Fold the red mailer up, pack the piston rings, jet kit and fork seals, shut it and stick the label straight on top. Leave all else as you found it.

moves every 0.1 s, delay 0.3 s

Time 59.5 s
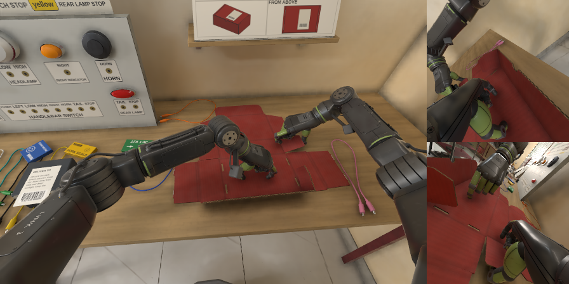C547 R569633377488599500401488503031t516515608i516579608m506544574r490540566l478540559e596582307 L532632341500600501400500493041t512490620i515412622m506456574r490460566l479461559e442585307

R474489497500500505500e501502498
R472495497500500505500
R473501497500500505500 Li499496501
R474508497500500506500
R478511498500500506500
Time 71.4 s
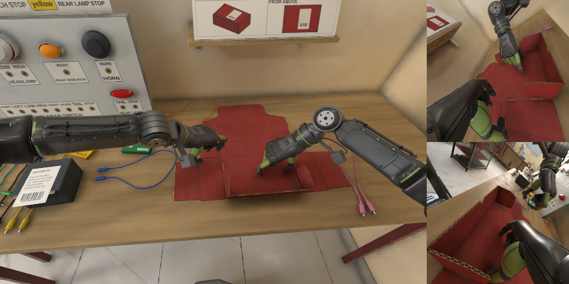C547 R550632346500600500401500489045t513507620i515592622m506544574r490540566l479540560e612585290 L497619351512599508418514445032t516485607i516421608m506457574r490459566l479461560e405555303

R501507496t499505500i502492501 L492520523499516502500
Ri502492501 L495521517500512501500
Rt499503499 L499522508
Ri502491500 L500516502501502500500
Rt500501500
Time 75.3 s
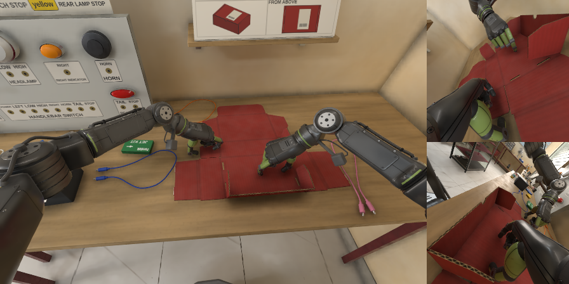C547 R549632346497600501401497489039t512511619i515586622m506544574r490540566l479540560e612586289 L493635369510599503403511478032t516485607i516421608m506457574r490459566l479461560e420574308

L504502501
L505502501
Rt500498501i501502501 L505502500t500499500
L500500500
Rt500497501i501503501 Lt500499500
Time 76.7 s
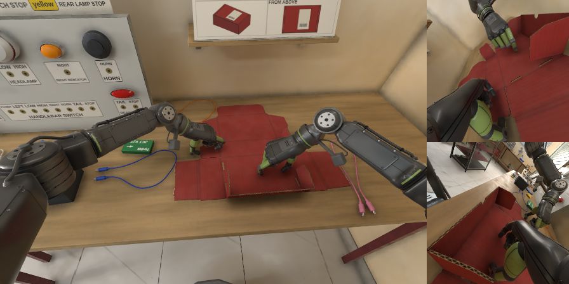C547 R549632346497600501401498489039t512511619i515587622m506544574r490540566l479540560e612586290 L495635370510599503403511478032t516485608i516421608m506457574r490459566l479461560e422574308

Ri502506500 L503497500t499498500
L503495501
R502515496499500497500t499497501 L504493501
L505492501t499497498
L505492501
Rt500497501i501506502 L506492501t499496498
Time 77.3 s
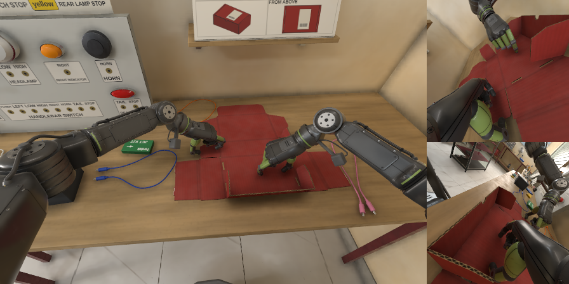C547 R549632346497600501401498489040t512511618i515587621m506544574r490540566l479540560e612586289 L495634369510599503403511478033t516487609i516421608m506457574r490459566l479461560e422574308

L507492500t499496498
L507493500t499495498
Rt501498500i501507501 L507493500t499495497
L508492501
Ri501508501 L508492501t499495497
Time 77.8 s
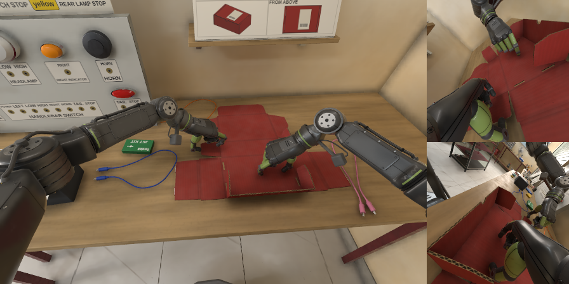C547 R549632346497600502401497489039t512511618i515586622m506544574r490540566l479540560e613586289 L496630370510599503403510478033t516487609i516421608m506457574r490459566l479461560e422572309

L508493500
Rt501499501 L508494500
R501516496i501508501 L508495500
Rt500499501 L508495500t499497499
Ri500508501 L507495501
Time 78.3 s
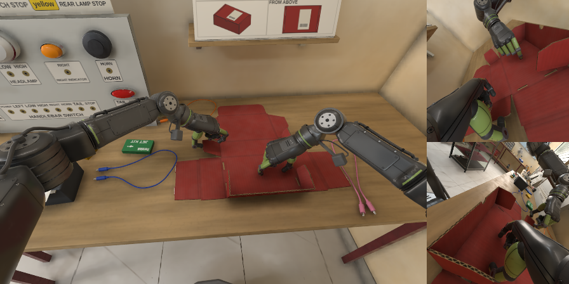C547 R550632346497600501401497489039t512511618i515587622m506544574r490540566l479540560e613586289 L497626370510599503403510478031t516484607i516421608m506457574r490459566l479461560e422570309

L507496501
Ri500509500
Lt499499500
hold
hold
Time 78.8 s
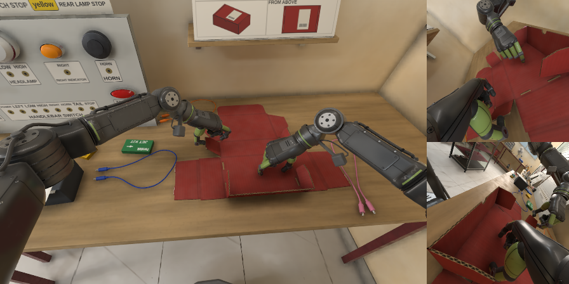C547 R549632346497600502401497489039t512512618i515588622m506544574r490540566l479540560e612586289 L499623370510599503403511477029t516483606i516421608m506457574r490459566l479461560e423568310

Rt501497501i501508501 L498500502t499500500
L495502502499500500500t499500501
L488514501t500501501
L483525499t501502501
Rt501496501 L487527499
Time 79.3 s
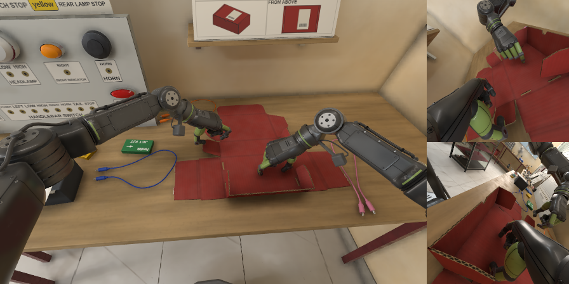C547 R549632346497600502401497489039t512512618i515588622m506544574r490540566l479540560e612586289 L499623370510599503403511478029t515483607i516421608m506457574r490459566l479461560e422568310

Rt501495501 L497522500
L511513501
L520502503
L520488502501500498500
L515476502501500496500e502490503
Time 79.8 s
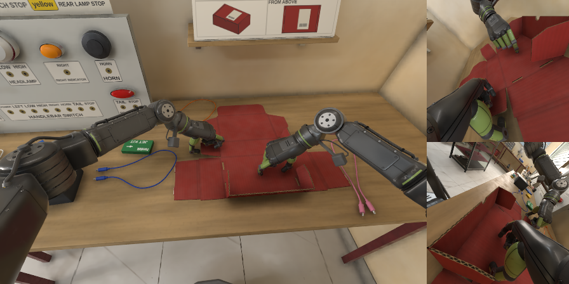C547 R549632346497600501401497489039t512512618i515588622m506544574r490540566l479540560e612586289 L495635370510599502403510477031t516485608i516421608m506457574r490459566l479461560e422575308

L515474502501500494500e501489503
Rt501495500 L519477502501500494500
L523483502501500495500t500499499
Ri500508500 L527488502501500495500
Rt502496501 L528495502501500495500
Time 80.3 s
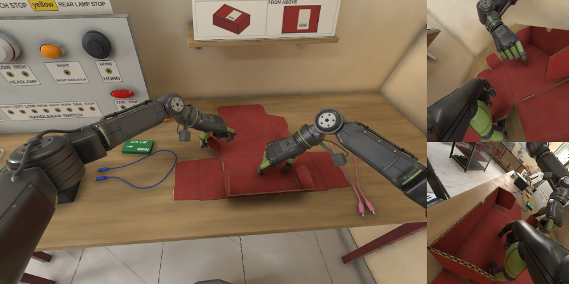C547 R549632346497600501401497489039t512512618i515588622m506544574r490540566l479540560e612586289 L505626371517599504404517478032t516486608i516421608m506457574r490459566l479461560e426572310

Rt502496501 L528502502501500495500
Ri500508500 L525508502501500495500
Rt501497500 L522513502502500495500
Rt502497500 L516515502502500494500
L511515501501500494500
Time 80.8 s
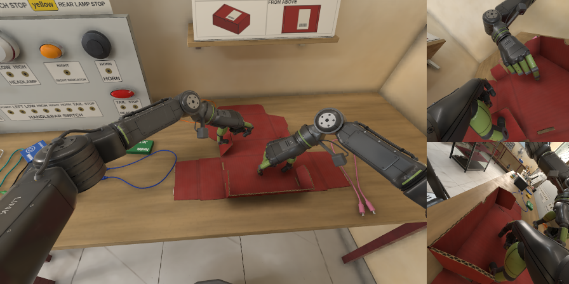C547 R549632346496600501401497489039t512512618i515588622m506544574r490540566l479540560e612586289 L520623372526597505406526478031t516485607i516421608m506457574r490459566l479461560e435574311

Rt503496501 L507513501501500495500
L504510500501500495500
Rt504496501 L501506501501499497500
Ri500507501 Lt500500501
Rt504495501
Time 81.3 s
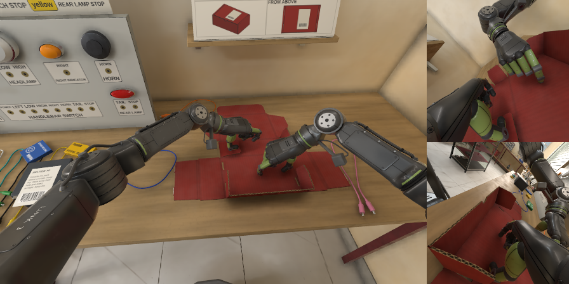C547 R549633346496600501401496489039t512512617i515588621m506544574r490540566l479540560e612586289 L528630373535593507409536479031t516485607i516421608m506457574r490459566l479461560e444582309

Rt505495501
Lt499501501
Ri500508502 L497499499500501500500t498503503i499498503
Rt506495501 L487483496499504506500t498504504e485482507
L476466492498506511500t498504504e475465512
L470461487498506513500t500502502i500500501
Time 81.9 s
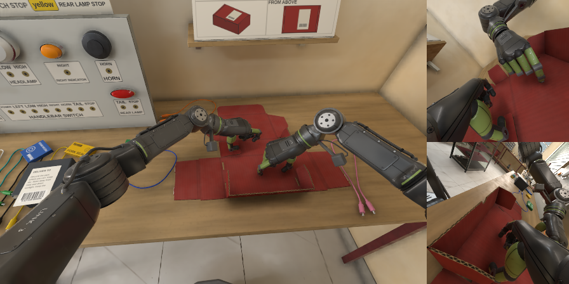C547 R549632346497600502401497489040t513511617i515588621m506544574r490540566l479540560e612586289 L528630373536593508410537479031t516484607i516421608m506457574r490459566l479461560e444583309

Rt504496500i500508500 L468468480498506512500t501498498i500502499
L467480472498504509500t501494498i500505499m500500499r500500499l500500499
L467490465498502506500t501497496i500502497m500499500l500501500
L466496460498501504500t501495500i501505499m500500499l500500499e454488487
Ri500508500 L465500459499500503500t500501499i500499499m500500501l501500501e454489483
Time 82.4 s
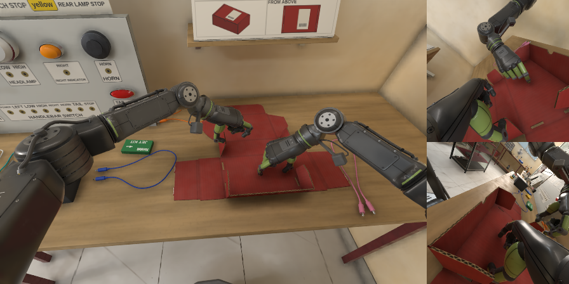C547 R549632346496600501401496489042t515509618i515588623m506544574r490540566l479540560e612586289 L514615365518598503403519487034t515487610i515420610m506457574r490459566l479461560e431569312

Rt502497501 L464506463499500503500t500501499r500500501e458495480
L463511469e462500478
L461518478
Rt502496500 L459525486499500501500
Rt501496500 L460529492
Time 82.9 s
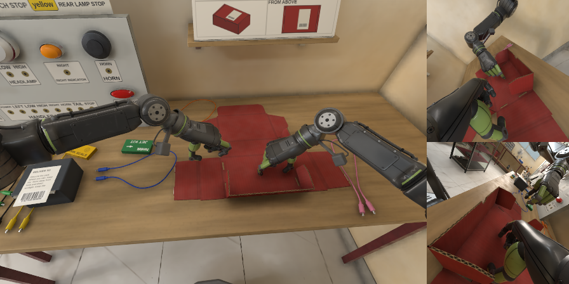C547 R549632346496600501401496489042t515508617i515588622m506544574r490540566l479540560e612586289 L496615345511599502401512488030t515484608i516422609m506457574r490460566l479461560e406563304

L465531496
L478529499
Ri500509500 L491525500
L498515501e502505500
Le502500502
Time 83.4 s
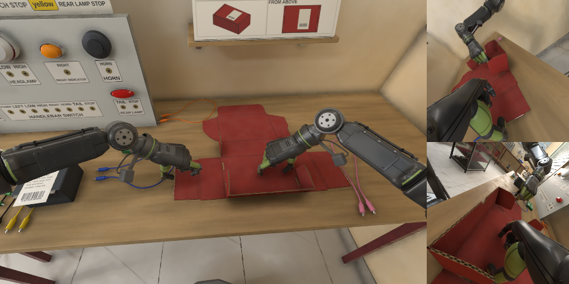C547 R549632346496600501401496489043t515508617i515587622m506544574r490540566l479540560e612586289 L476630339511599501401511487031t515485608i516422609m506457574r490460566l479461560e391569291

Rt501496501i500509501
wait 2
Rt501495500
Ri501510501
L500501500
hold
L501502500
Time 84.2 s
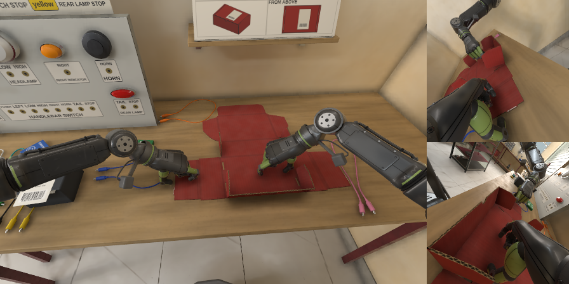C547 R549632346496600501401497489043t515508617i515587622m506544574r490540566l479540560e612586289 L475635339510599501401511488031t515485608i516422609m506457574r490460566l479461560e391572290

Rt501496500 L502502501
Rt500496500 L503502501
Rt500496500 L504503501
Rt500496500i501511500 L505502501
L499500500
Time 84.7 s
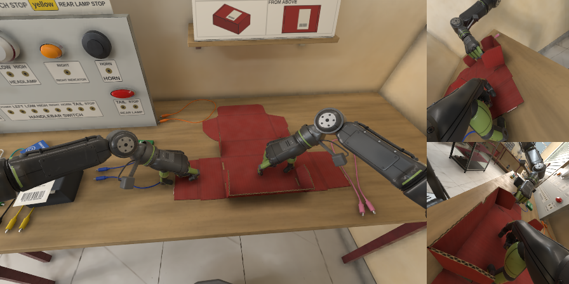C547 R549632346496600501401496489045t515506617i515588622m506544574r490540566l479540560e612586289 L475635339510599501401511487031t515485607i516422609m506457574r490460566l479461560e392572291

Rt500496500
L498500501
hold
Rt500496500
hold
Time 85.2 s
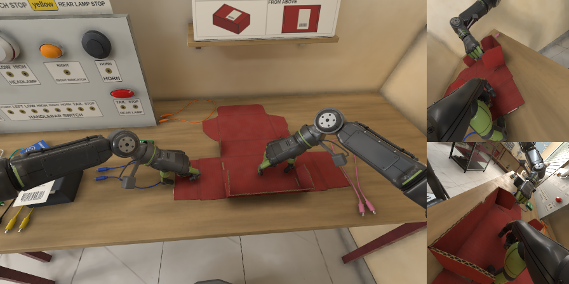C547 R549632346496600501401496489046t515505617i515588622m506544574r490540566l479540560e612586289 L475635339510599501401510487031t515485607i516422609m506457574r490460566l479461560e392572291

L501501500
Rt499496500 L502501501t501501501
L503502501
Rt499496500 L503501501
L502499500
Ri501510501 L502496500
Rt500496500 L502494500t500499500
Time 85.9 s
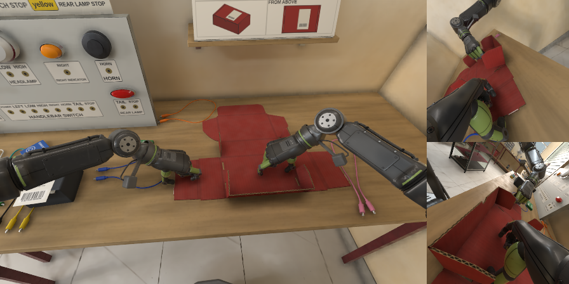C547 R549632346496600501401496489049t514502617i515588622m506544574r490540566l479540560e612586289 L476635339510599501401510488031t516485608i516422609m506457574r490460566l479461560e392572291

Rt499496500 L503493501
L504493501
Rt498497500 L505493501t499498499
Rt498497499 L506493500t499497498
Rt497499499 L506492500t499496498
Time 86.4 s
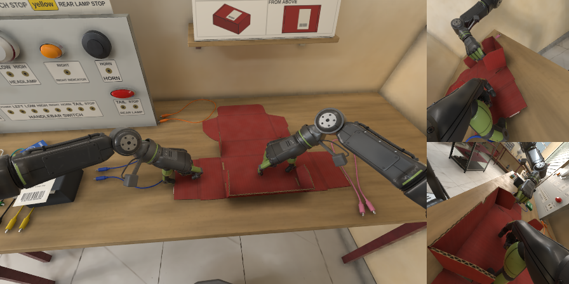C547 R549632346496600501401496489051t514499617i515588622m506544574r490540566l479540560e612586289 L477633339510599501401510487033t516487609i516422609m506457574r490460566l479461560e393572292

Rt500504501 L506492501t499495497
Rt502507504i500511500 L507493501
Rt503507504 L507493500t498494497
Rt502508503 L508492500
Rt503508502 L508493501t499494497
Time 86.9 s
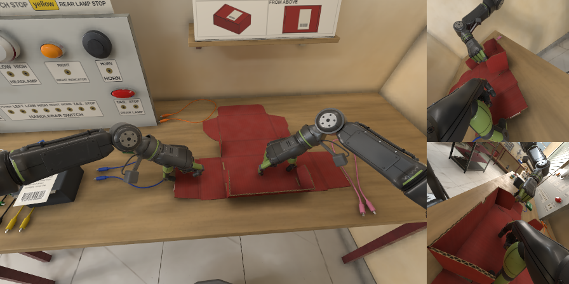C547 R550632346495600501401495489053t511498616i515587622m506544574r490540566l479540560e613586289 L479630339510599501401510487034t517488609i516422609m506457574r490460566l479461560e393570293

Rt502509501 L509493501t499494497
R498516496t502509500i500508500 L509494501t499494497
Rt502509499i500507500 L509494501t499494497
Ri500506500 L508495501
Rt502507498i500505500 L508497501
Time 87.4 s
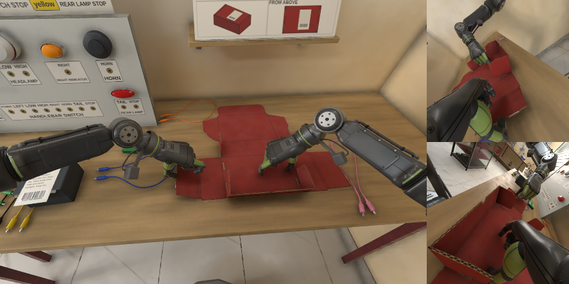C547 R551632346500600502401500489049t512504621i515591622m506544574r490540566l479540560e613585290 L480626340510600501401510487032t516486608i516422609m506457574r490460566l479461560e394568294

R498516496t501506498 L506500501t499497499
Rt500506498i500504500
Rt498504499 Lt499499500
Ri500504501
L499500501t498500500
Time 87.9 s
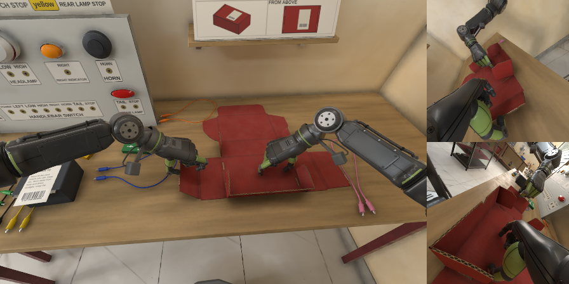C547 R550632346499600502401499489042t512510620i515590622m506544574r490540566l479540560e613585290 L481623340510599501401510487028t516482606i516422609m506457574r490460566l479461560e394567295

Rt499501500i501504501 L495498501
Rt499500500i501503501 L490502501500501499500t499501501
Rt499499501 L484515500t501502501
Rt499498501i501502501 L482527500
Rt499498501i502502501 L488529500
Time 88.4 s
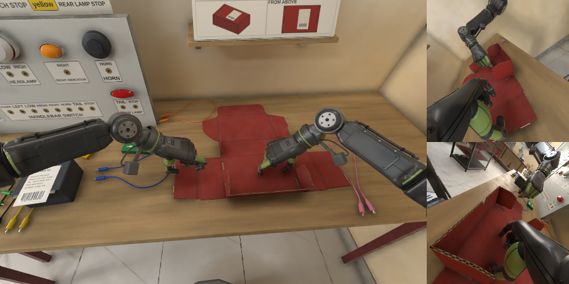C547 R550632346498600501401498489039t512513619i514590622m506544574r490540566l479540560e612585289 L480622340510599501401510488029t514483606i516422609m506457574r490460566l479461560e393567294

Rt499498500i502502500 L497523500t501501500
Rt499498500 L506512501
Rt498497500 L512503502
Ri501502501 L516499502e509496510
Rt499498501 L518494502
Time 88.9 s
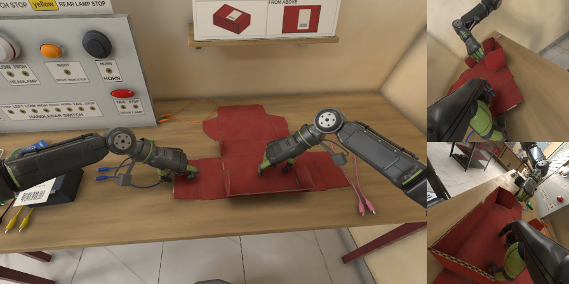C547 R550632346498600502401498490040t512511619i515589622m506544574r490540566l479540560e613585289 L475634339511599501401511488031t515485607i516422609m506457574r490460566l479461560e391573290

Rt499499501 L520481502
L517469502
L516464502t499499500
L518465502
L521468502
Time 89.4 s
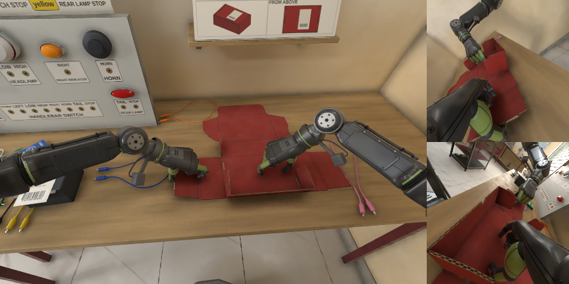C547 R550632346498600502401498490041t512510619i515588621m506544574r490540566l479540560e613585289 L483631340511599501401511488032t516486608i516422609m506457574r490460566l479461560e396571294

Ri501503502 L525471502e516482515
L528474503
L530477503
L533482503
L535486504
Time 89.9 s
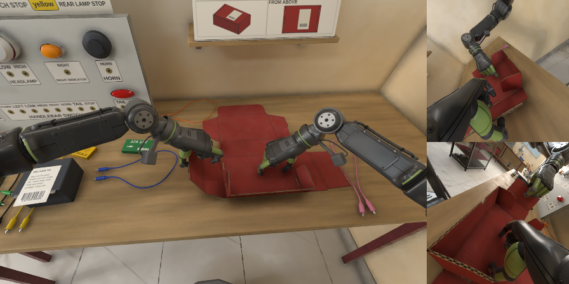C547 R549632346498600502401498490040t512510619i515588622m506544574r490540566l479540560e613585289 L493613341511599501401511488031t515485608i516422609m506457574r490460566l479461560e401563301

L536490504
Ri501503500 L530491504500500500500t500502503i500498503e527491512
Rt499498500 L511487505
Ri501503500 L492485512502500501500t500499500i501504498
Rt499497501 L481491529504500503500t500499500i501505497
